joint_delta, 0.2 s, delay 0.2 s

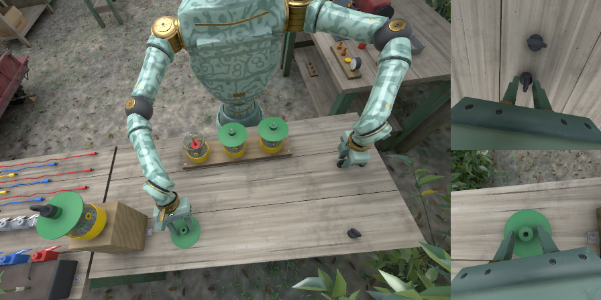R joints 82 27 -76 50 86 -67 -147, 732 -262 852, 46 8 -88, 17 -99 0, 46. L joints 106 49 -117 83 120 -81 -39, 551 345 854, 0 0 -100, 100 -7 0, 28. Torso joints 278. Base. Camera 870 -33 1581, -51 -7 -86, 8 99 -12

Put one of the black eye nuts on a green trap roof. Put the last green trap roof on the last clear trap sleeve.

R497497500495497505497500 L496500501499495506499500 B500500500
